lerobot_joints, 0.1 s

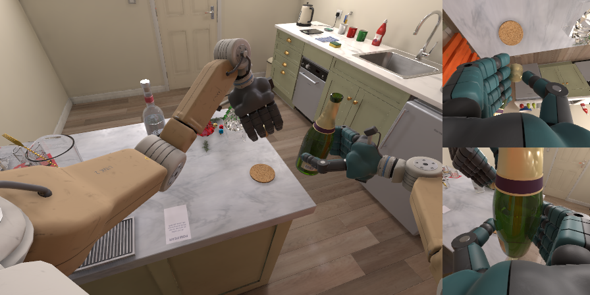R joints 49 9 42 86 -68 1, 731 15 171, 28 92 -26, 96 -28 6, 82, tips 0 -55 180, 43 52 184, 14 52 184, -14 52 184, -43 52 184. L joints 50 21 75 -140 103 53, 698 198 226, 28 -33 -90, 81 59 3, 24, tips 0 26 180, 43 -24 183, 14 -24 183, -14 -24 183, -43 -24 183. Torso joints 669. Camera 102 41 655, 67 35 -66, 47 -89 0
{"right_j1.pos": 48.6, "right_j2.pos": 9.5, "right_j3.pos": 41.8, "right_j4.pos": 86.2, "right_j5.pos": -67.6, "right_j6.pos": 1.0, "right_grip.pos": 52, "right_thumb_x.pos": 0.0, "right_thumb_y.pos": -55.1, "right_thumb_z.pos": 180.1, "right_index_x.pos": 42.7, "right_index_y.pos": 52.4, "right_index_z.pos": 183.8, "right_middle_x.pos": 14.2, "right_middle_y.pos": 52.4, "right_middle_z.pos": 183.8, "right_ring_x.pos": -14.2, "right_ring_y.pos": 52.4, "right_ring_z.pos": 183.8, "right_little_x.pos": -42.7, "right_little_y.pos": 52.5, "right_little_z.pos": 183.8, "left_j1.pos": 50.3, "left_j2.pos": 21.5, "left_j3.pos": 75.3, "left_j4.pos": -139.6, "left_j5.pos": 102.8, "left_j6.pos": 53.1, "left_grip.pos": 15, "left_thumb_x.pos": 0.0, "left_thumb_y.pos": 26.3, "left_thumb_z.pos": 179.6, "left_index_x.pos": 42.7, "left_index_y.pos": -23.7, "left_index_z.pos": 183.1, "left_middle_x.pos": 14.2, "left_middle_y.pos": -23.7, "left_middle_z.pos": 183.1, "left_ring_x.pos": -14.2, "left_ring_y.pos": -23.8, "left_ring_z.pos": 183.1, "left_little_x.pos": -42.7, "left_little_y.pos": -23.6, "left_little_z.pos": 183.0, "t1.pos": 668.8}

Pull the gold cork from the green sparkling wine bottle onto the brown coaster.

{"right_j1.pos": 48.5, "right_j2.pos": 9.6, "right_j3.pos": 42.4, "right_j4.pos": 86.1, "right_j5.pos": -67.7, "right_j6.pos": 1.4, "right_grip.pos": 43, "right_thumb_x.pos": 0.0, "right_thumb_y.pos": -25.9, "right_thumb_z.pos": 175.3, "right_index_x.pos": 42.7, "right_index_y.pos": 39.5, "right_index_z.pos": 182.8, "right_middle_x.pos": 14.2, "right_middle_y.pos": 38.5, "right_middle_z.pos": 182.8, "right_ring_x.pos": -14.2, "right_ring_y.pos": 39.5, "right_ring_z.pos": 182.8, "right_little_x.pos": -42.7, "right_little_y.pos": 39.6, "right_little_z.pos": 182.8, "left_j1.pos": 46.0, "left_j2.pos": 18.4, "left_j3.pos": 75.1, "left_j4.pos": -144.3, "left_j5.pos": 99.2, "left_j6.pos": 54.6, "left_grip.pos": 6, "left_thumb_x.pos": 0.0, "left_thumb_y.pos": 1.9, "left_thumb_z.pos": 170.0, "left_index_x.pos": 42.7, "left_index_y.pos": -12.2, "left_index_z.pos": 179.1, "left_middle_x.pos": 14.2, "left_middle_y.pos": -12.2, "left_middle_z.pos": 179.1, "left_ring_x.pos": -14.2, "left_ring_y.pos": -12.3, "left_ring_z.pos": 179.1, "left_little_x.pos": -42.7, "left_little_y.pos": -12.2, "left_little_z.pos": 179.1, "t1.pos": 669.1}
